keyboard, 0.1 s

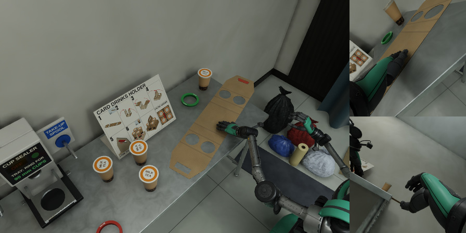R 706 1220 1012, -82 23 52, -21 -97 11, 42, tips 15 18 125, 21 75 125, 4 75 125, -12 76 122, -28 78 109. L 342 1250 915, -3 100 6, 51 7 -86, 30, tips 55 -103 75, 27 -144 97, 5 -154 101, -18 -145 98, -39 -121 88. Base. Camera 1233, 1 76 65, 100 -1 0

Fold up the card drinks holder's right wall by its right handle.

L> f1 x1
